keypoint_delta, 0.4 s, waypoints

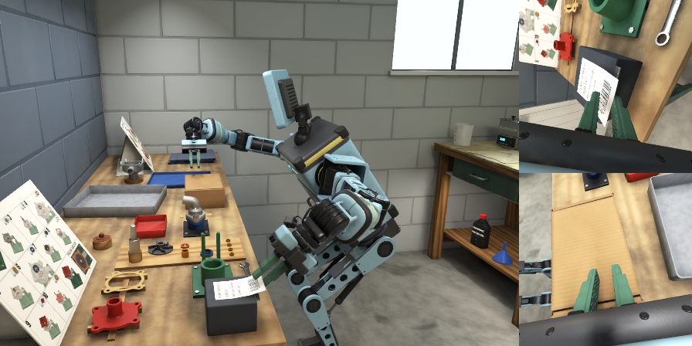R -285 445 1789, 11 74 -66, -99 0 -17, 20. L 7 481 860, -74 66 -13, 65 75 11, 18. Base. Camera 578, 0 26 97, 100 -1 0

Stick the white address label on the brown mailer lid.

R498501500501500499501500499 L497501499489487498512514502 B500500500
